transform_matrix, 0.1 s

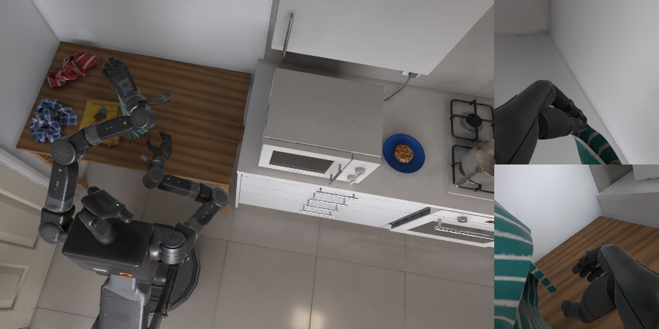R 523 -22 955, 64 64 -42, 71 -71 0, 47, tips 15 17 124, 21 78 125, 4 80 125, -13 79 122, -28 81 109. L 599 47 1386, 69 62 -38, -28 -25 -93, 0, tips 15 -43 126, 22 -49 125, 6 -54 127, -12 -47 122, -28 -48 109. Base. Camera -63 -460 2441, 34 1 -94, 16 -99 5
right matrix: 0.299 0.707 0.641 0.523 0.302 -0.708 0.639 -0.022 0.905 0.003 -0.425 0.955; gripper: 0.047; thumb: 0.015 0.017 0.124; index: 0.021 0.078 0.125; middle: 0.004 0.080 0.125; ring: -0.013 0.079 0.122; little: -0.028 0.081 0.109
left matrix: 0.668 -0.282 0.689 0.599 -0.744 -0.250 0.619 0.047 -0.002 -0.926 -0.377 1.386; gripper: 0.000; thumb: 0.015 -0.043 0.126; index: 0.022 -0.049 0.125; middle: 0.006 -0.054 0.127; ring: -0.012 -0.047 0.122; little: -0.028 -0.048 0.109
base: 0.000 0.000 0.000

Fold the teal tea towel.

right matrix: 0.298 0.707 0.642 0.540 0.302 -0.707 0.639 -0.007 0.906 0.003 -0.424 0.956; gripper: 0.031; thumb: 0.016 0.033 0.121; index: 0.021 0.069 0.124; middle: 0.004 0.074 0.124; little: -0.028 0.080 0.109
left thumb: 0.021 -0.085 0.103; index: 0.018 -0.027 0.114; middle: 0.005 -0.040 0.120; ring: -0.012 -0.048 0.122; little: -0.028 -0.049 0.109
